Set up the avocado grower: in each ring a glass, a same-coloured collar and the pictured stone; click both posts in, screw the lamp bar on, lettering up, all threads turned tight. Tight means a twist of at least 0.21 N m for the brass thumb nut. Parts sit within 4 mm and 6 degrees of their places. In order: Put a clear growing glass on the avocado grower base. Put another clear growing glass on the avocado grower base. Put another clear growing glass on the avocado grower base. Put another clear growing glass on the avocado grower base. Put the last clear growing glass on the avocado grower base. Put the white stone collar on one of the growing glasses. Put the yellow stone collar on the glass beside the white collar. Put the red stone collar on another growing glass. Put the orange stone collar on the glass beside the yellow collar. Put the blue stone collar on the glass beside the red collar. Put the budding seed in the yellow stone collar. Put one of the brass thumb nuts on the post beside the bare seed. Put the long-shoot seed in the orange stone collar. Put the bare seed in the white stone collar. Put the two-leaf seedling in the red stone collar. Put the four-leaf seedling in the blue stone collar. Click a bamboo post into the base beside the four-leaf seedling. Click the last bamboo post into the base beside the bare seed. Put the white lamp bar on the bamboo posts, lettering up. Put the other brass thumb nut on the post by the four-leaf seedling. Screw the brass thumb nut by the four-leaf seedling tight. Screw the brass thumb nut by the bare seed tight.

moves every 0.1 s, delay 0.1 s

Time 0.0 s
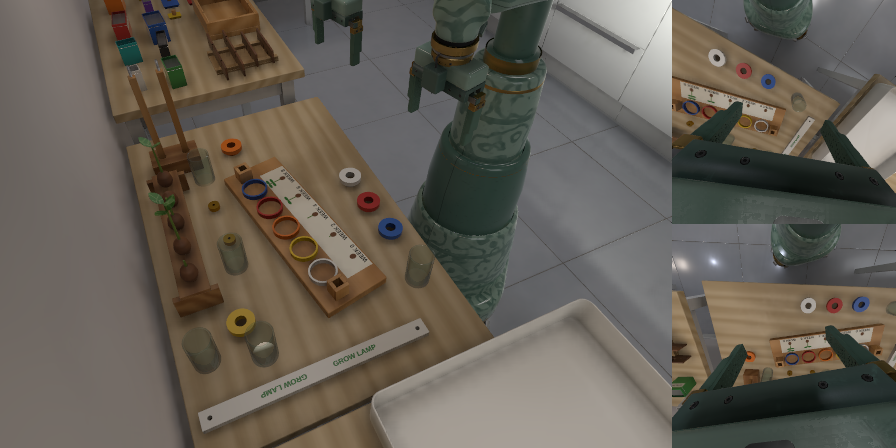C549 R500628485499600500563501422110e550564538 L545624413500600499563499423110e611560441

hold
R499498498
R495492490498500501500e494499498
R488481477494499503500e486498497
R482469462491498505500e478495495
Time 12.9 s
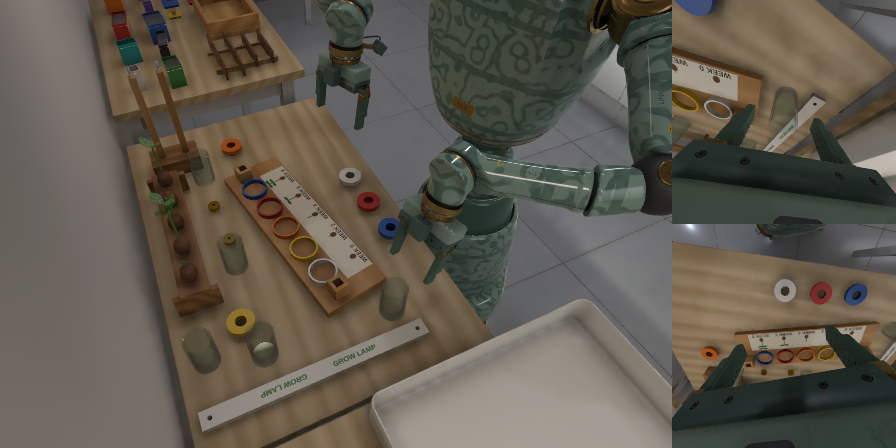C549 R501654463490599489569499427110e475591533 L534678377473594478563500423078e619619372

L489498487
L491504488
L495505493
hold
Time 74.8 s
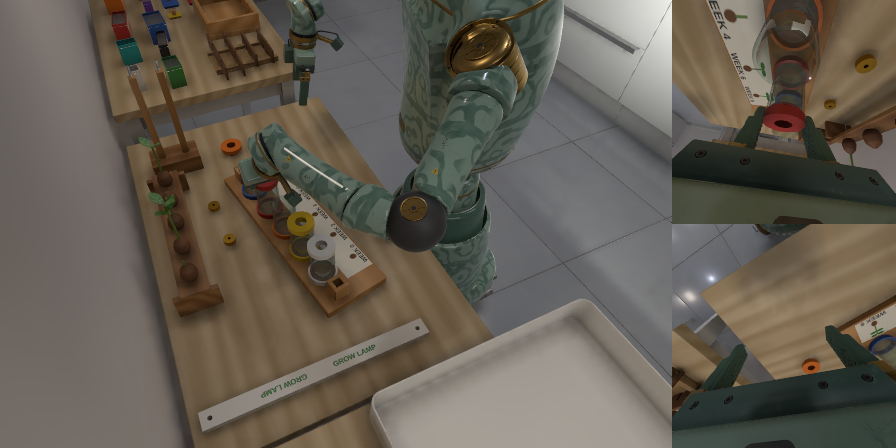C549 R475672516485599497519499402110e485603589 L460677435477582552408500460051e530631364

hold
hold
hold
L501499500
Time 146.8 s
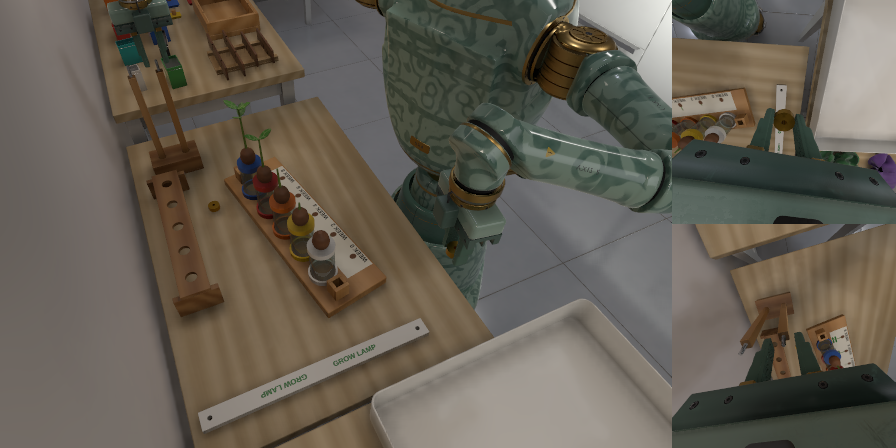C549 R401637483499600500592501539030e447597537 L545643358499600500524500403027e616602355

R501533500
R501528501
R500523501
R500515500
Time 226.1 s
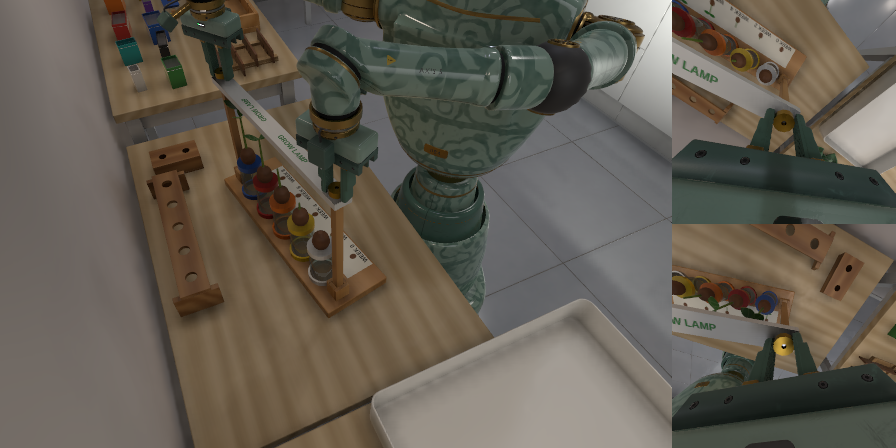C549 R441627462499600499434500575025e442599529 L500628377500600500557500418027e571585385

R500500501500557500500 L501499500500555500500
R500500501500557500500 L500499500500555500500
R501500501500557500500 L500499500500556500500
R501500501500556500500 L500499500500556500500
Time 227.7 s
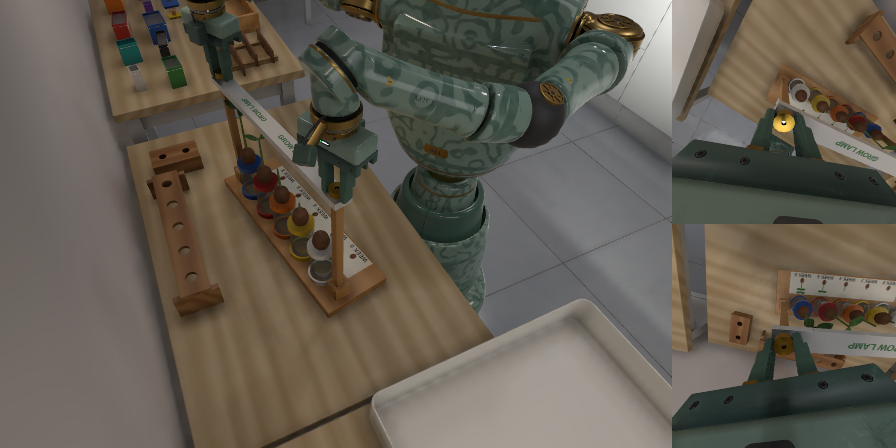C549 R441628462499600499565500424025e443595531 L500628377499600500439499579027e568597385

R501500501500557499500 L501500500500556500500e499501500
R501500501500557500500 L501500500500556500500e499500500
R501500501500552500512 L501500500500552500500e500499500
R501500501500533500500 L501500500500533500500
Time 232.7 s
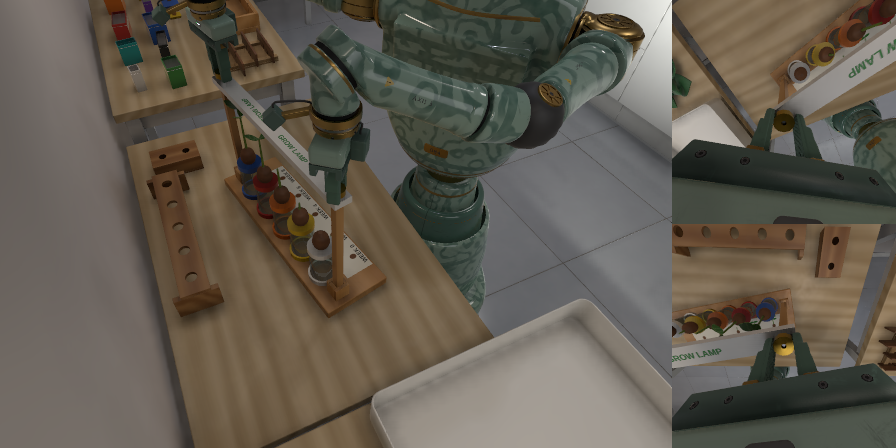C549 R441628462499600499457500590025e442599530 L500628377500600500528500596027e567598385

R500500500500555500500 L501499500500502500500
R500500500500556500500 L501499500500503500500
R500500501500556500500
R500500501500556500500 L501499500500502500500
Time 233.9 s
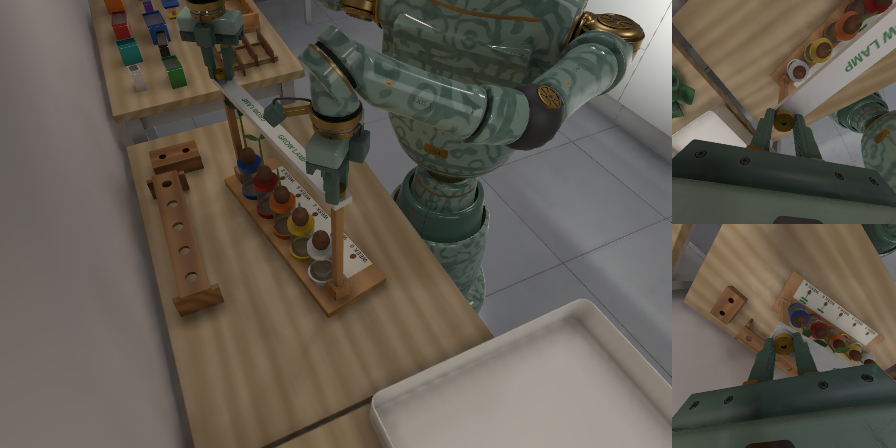C549 R441628462499600499593501462025e443595531 L500628377499600500536500593027e567599385

R501500501500555500500
R501500501500555500500 L501499500500502500500
R501500501500552500500 L501499500500502500500
R501500501500534500500 L501499500500502500500
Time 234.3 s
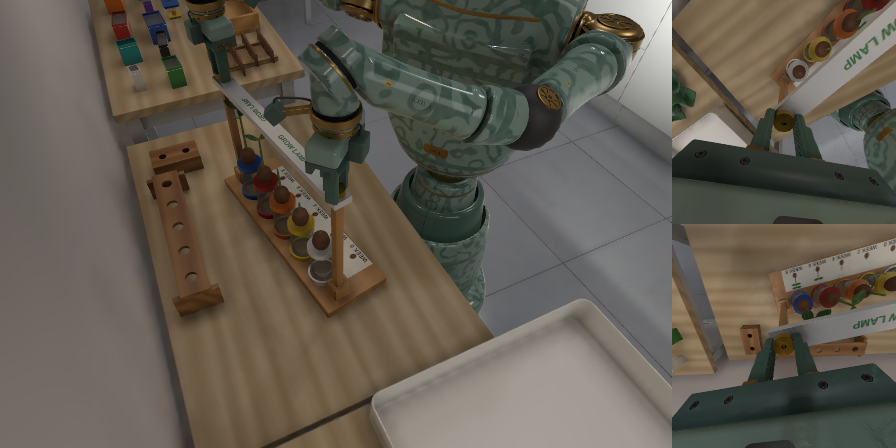C549 R441628462499600500533500405025e443594531 L500628377499600500539500592027e567599385

hold
hold
hold
R501500501499509500500 L501499500500510500500
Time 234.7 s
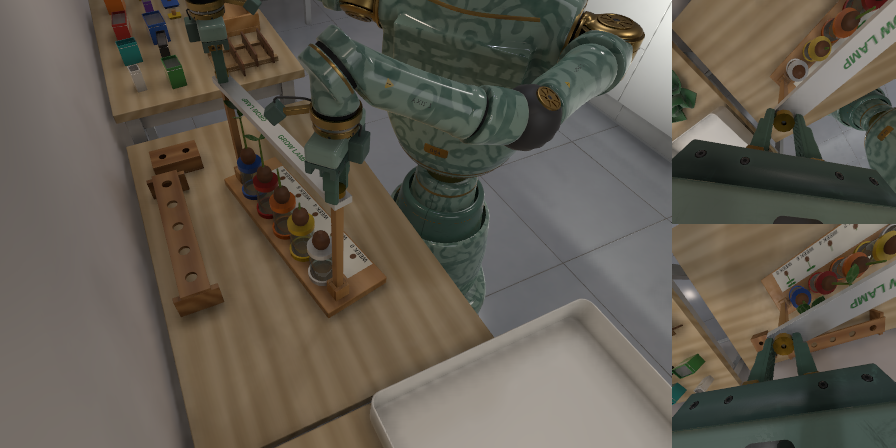C549 R441628462499600500528500404025e443594531 L500628377499600500539500592027e567599385

R501500500499517500500 L501499500500518500500
R501500500500514500500 L501499500500514500500
L500499500500506500500
hold
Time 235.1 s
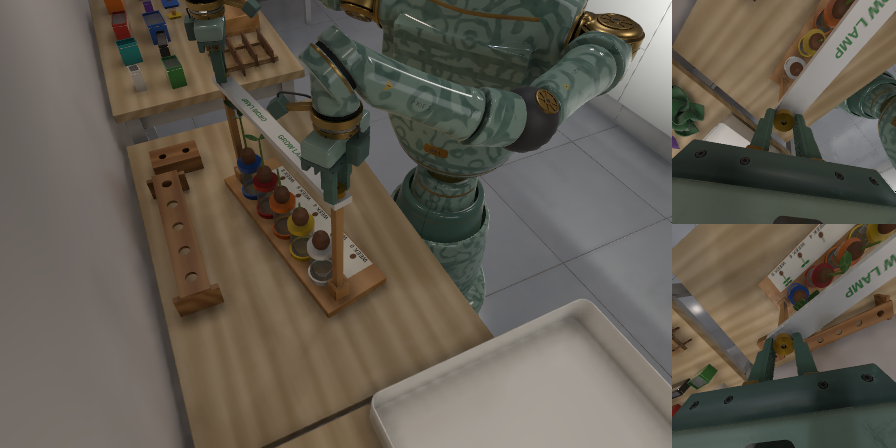C549 R441628462499600499512499401025e443594531 L500628377500600500555500584027e567600386

hold
R501500500500510500500 L500499500500510500500
R501500500500518500500 L501499500500518500500
R500500500500514500500 L501499500500514500500
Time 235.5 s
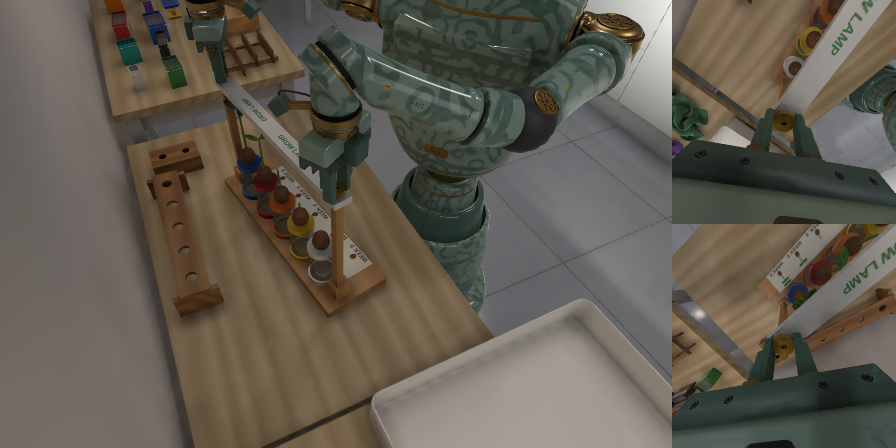C549 R441628462499600499497499400025e443594531 L500628377500600500567500574026e566601386

R500500500500506500500
hold
hold
L500499500500500500511
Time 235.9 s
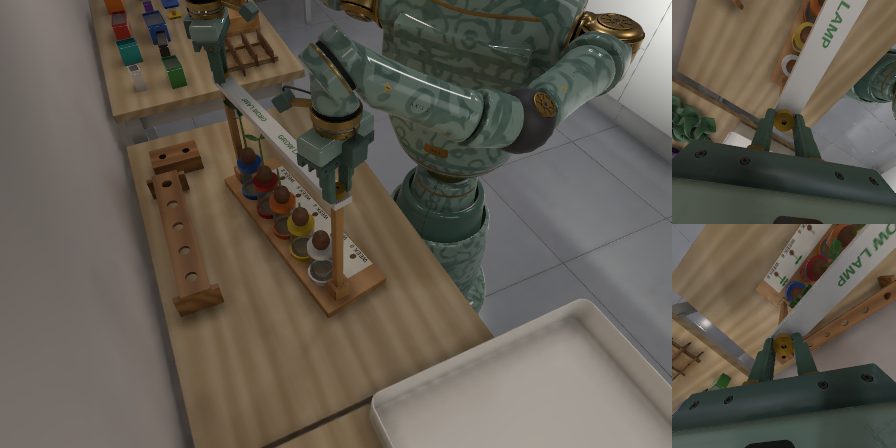C549 R441628462499600499495499400025e443594531 L500628377500600500568500573026e566601386

hold
hold
L501500501
L501500501500487500500
L501500500500465500500
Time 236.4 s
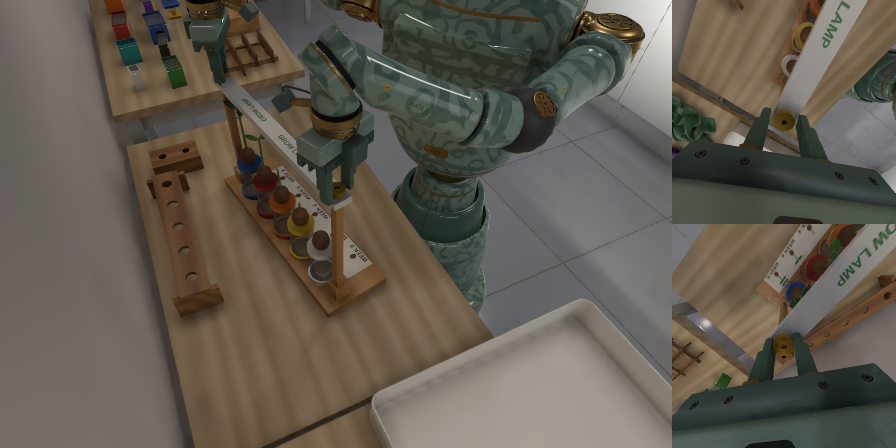C549 R441628462499600499495499400025e443594531 L500628377500600500564500577037e566601386

L500499499499449500500
L500499500500444500500
L500500501500443500500
L501500500500442500500
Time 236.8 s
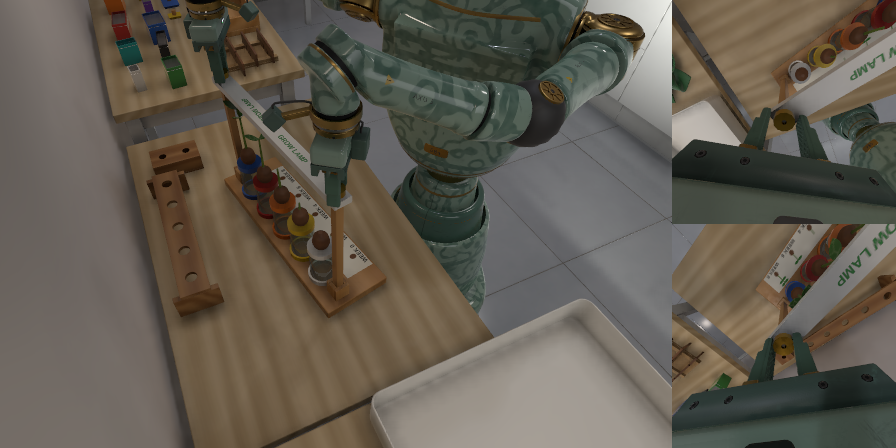C549 R441628462499600499495499400025e443594531 L500628377500600500502500600037e568595385

L501499500500443501500
L500499500500443501500
L500499501500455500500
L500499500500477500500
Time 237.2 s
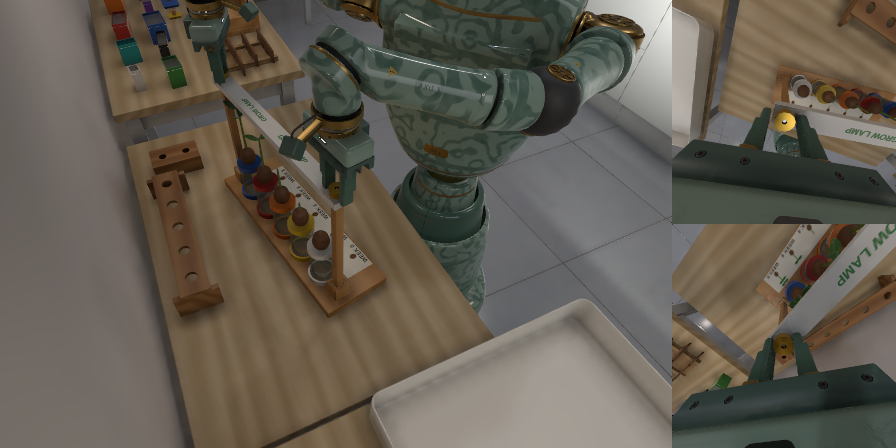C549 R441628462499600499495499400025e443594531 L500628377499600500429500570037e570590384

hold
hold
hold
hold
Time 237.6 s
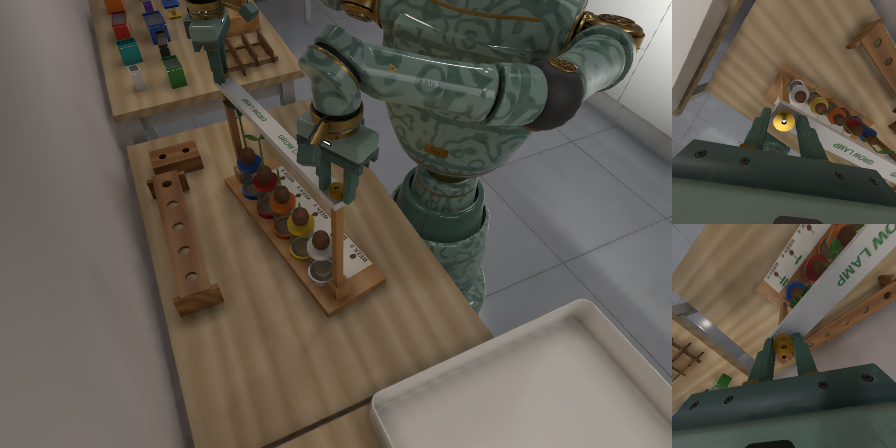C549 R441628462499600499495499400025e443594531 L500628377499600500421499562037e570589384

L501500500500500500482
hold
hold
hold
L501500500500503500500
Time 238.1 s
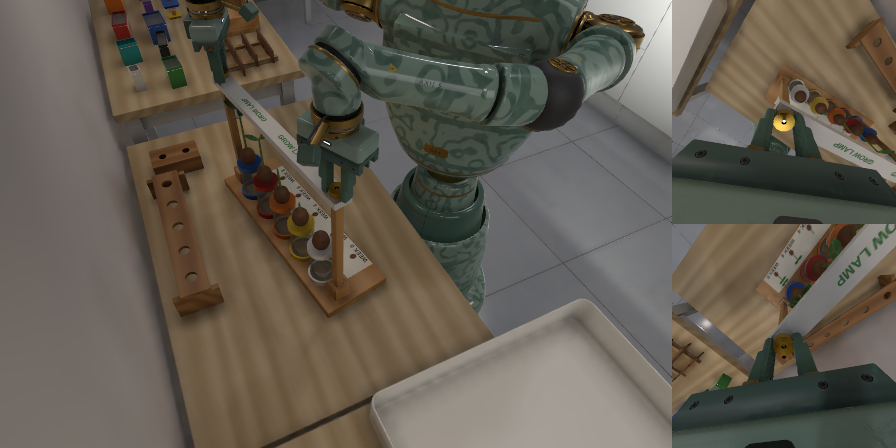C549 R441628462499600499495499400025e443594531 L500628377499600500421499561026e570589384

L501500500500518500500
L500500500500532500490
L500500500500526500500
hold
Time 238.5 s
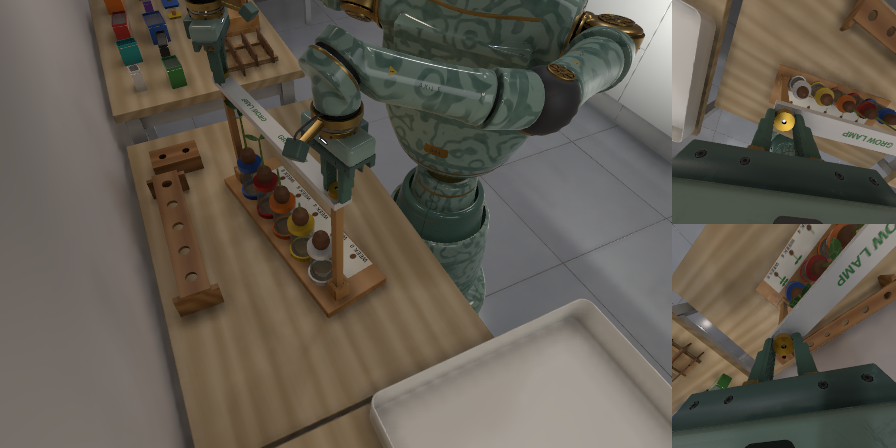C549 R441628462499600499495499400025e443594531 L500628377499600500443499582025e570592384

hold
hold
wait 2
L501500500500510500500
L501500500500518500500
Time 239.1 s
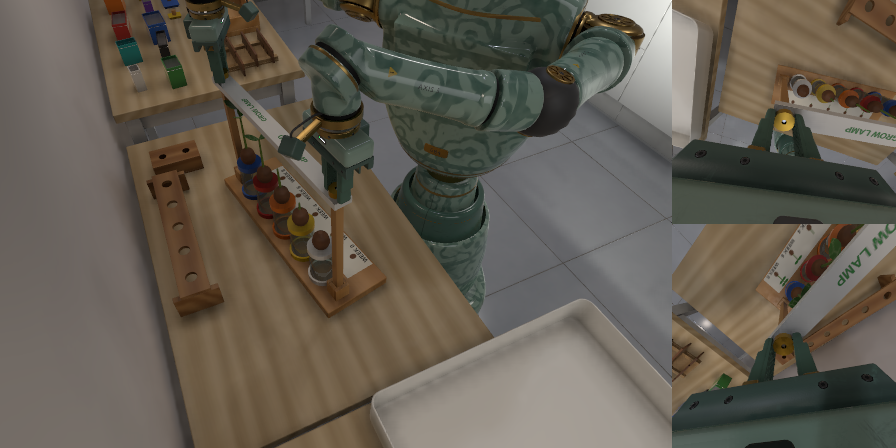C549 R441628462499600499495499400025e443594531 L500628377499600500451499587025e570592384

L501500500500515500500
hold
hold
R501500500500500500513 L500500500500502500513
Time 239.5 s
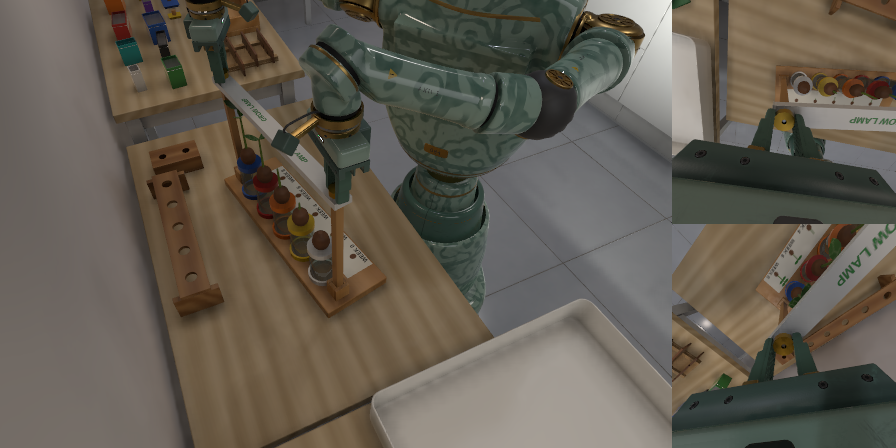C549 R441628462499600499495499400025e443594531 L500628377499600500459499591025e570593384

hold
hold
hold
R500498501 L501497501
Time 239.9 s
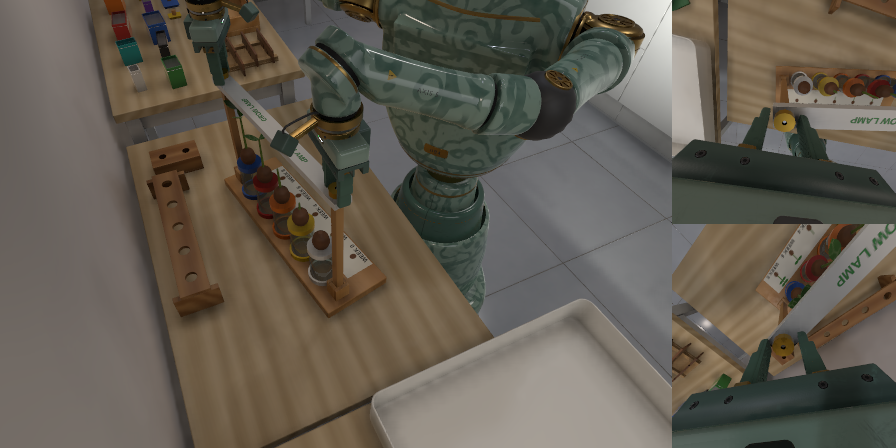C549 R441628462499600499495499400038e443594531 L500628377499600500460499592038e569593384

R500491501 L501491501
R498485500e501492498 L502484503
R486484499e501490497 L508482514
R471487499 L516484525
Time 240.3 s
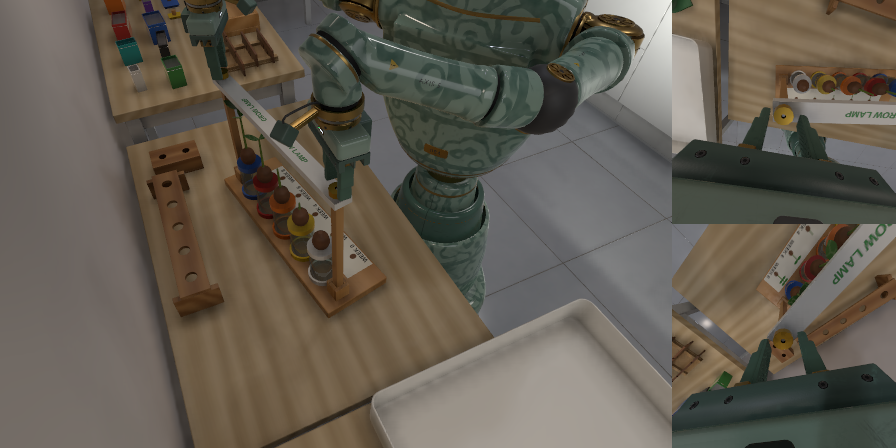C549 R437623462499600499495499400038e444591531 L502622381499600500460500592038e570590384

R460496498 L523493536
R458504498 L527502542
R465507498 L528507543
R476505499 L526507540
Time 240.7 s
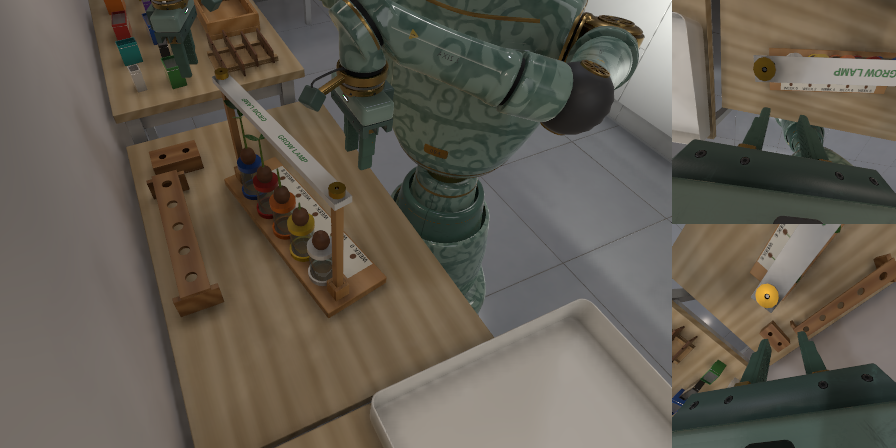C549 R421624461500600500495500400038e443591527 L512623397498600499460500592038e579587378

R489502499 L520505531
L514503521
R500500500 L507501511
L503500504
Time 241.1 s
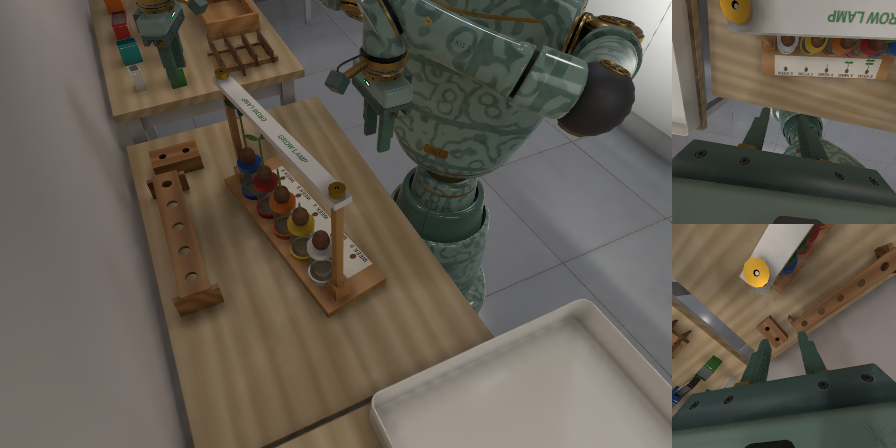C549 R420624461499600499495499400038e442591526 L517624404498600500460500592038e582586377

L501500501500500499500
hold
hold
hold
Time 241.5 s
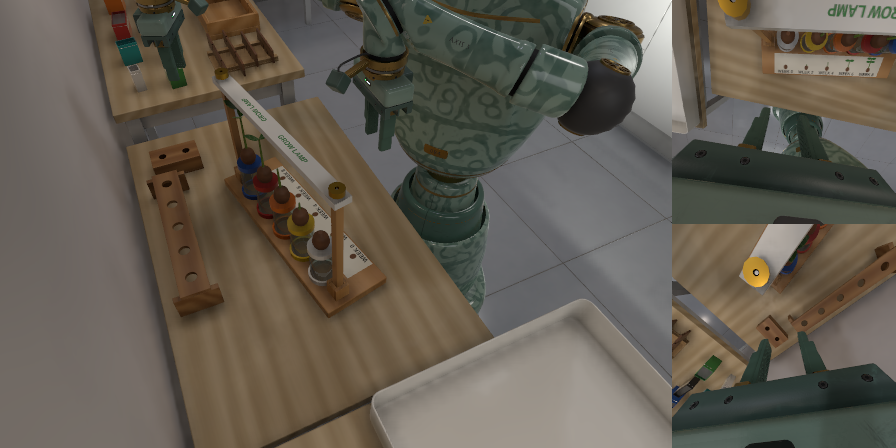C549 R420624461499600499495499400038e442591526 L517624405499600500460500592038e582586377

hold
hold
hold
hold
